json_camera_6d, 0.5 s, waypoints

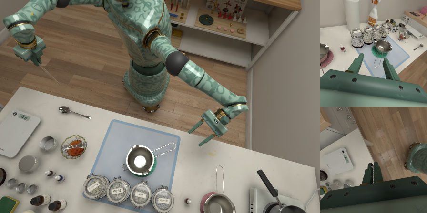R -579 -209 806, -30 41 86, 43 -74 51, 5. L 152 131 722, -74 65 19, -58 -75 31, 56. Base. Camera 913, 9 -44 -89
{"right": {"position": [-0.579, -0.209, 0.806], "rotation": [-0.849, -0.526, -0.046, 0.433, -0.743, 0.510], "gripper": 0.005}, "left": {"position": [0.152, 0.131, 0.722], "rotation": [-0.348, -0.118, -0.930, -0.578, -0.754, 0.312], "gripper": 0.056}, "base": [0.000, 0.000, 0.000]}

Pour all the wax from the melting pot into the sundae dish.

{"right": {"position": [-0.578, -0.209, 0.805], "rotation": [-0.849, -0.526, -0.046, 0.433, -0.743, 0.511], "gripper": 0.000}, "left": {"position": [0.153, 0.131, 0.723], "rotation": [-0.347, -0.118, -0.930, -0.578, -0.754, 0.311], "gripper": 0.056}, "base": [0.040, 0.068, 0.192]}
